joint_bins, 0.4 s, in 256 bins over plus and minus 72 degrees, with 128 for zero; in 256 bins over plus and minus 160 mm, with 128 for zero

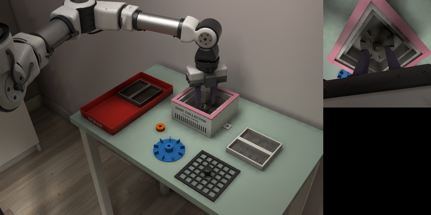R joints -38 91 96 95 89 84 -120, 768 -89 63, 0 0 -100, 89 -46 0, 36. Torso joints 620. Base. Camera 169 -662 674, 48 63 -61, 78 -63 -5

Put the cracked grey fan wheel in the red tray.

128 125 131 128 131 125 128 84 128 128 128 128
